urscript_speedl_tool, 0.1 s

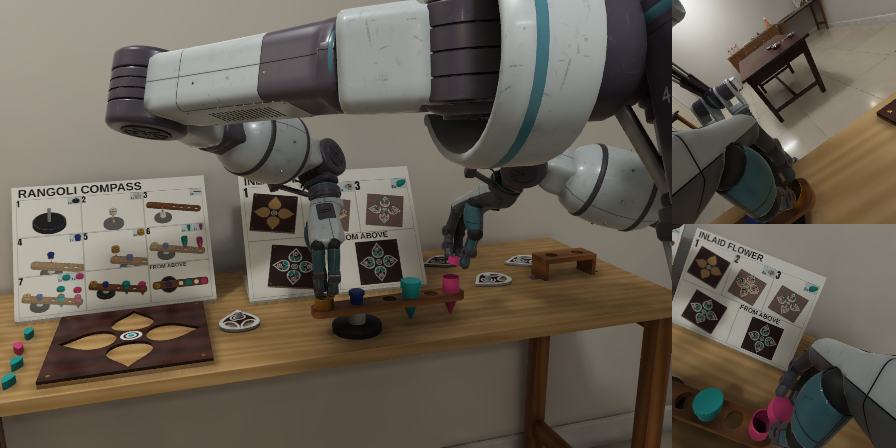R 247 386 1230, -22 97 -5, -21 1 98, 32, tips 21 31 153, 34 84 154, 8 84 153. L -33 414 1140, 1 100 0, -21 0 98, 7, tips 21 -44 153, 34 -72 154, 9 -72 154. Base. Camera 514, -1 25 97, 100 2 0

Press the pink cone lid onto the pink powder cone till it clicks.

speedl(in_tool([0.010, -0.016, 0.004, -0.06, -0.06, -0.02]), a=5) # right
rq_move(219) # right
set_thumb([0.000, 0.000, 0.000]) # right
set_index([0.000, 0.000, 0.000]) # right
set_middle([0.000, 0.000, 0.000]) # right
speedl(in_tool([0.000, 0.000, 0.000, 0.00, 0.00, 0.00]), a=5) # left
rq_move(238) # left
set_thumb([0.000, 0.000, 0.000]) # left
set_index([0.000, 0.000, 0.000]) # left
set_middle([0.000, 0.000, 0.000]) # left
set_base([0.000, 0.000, 0.00])
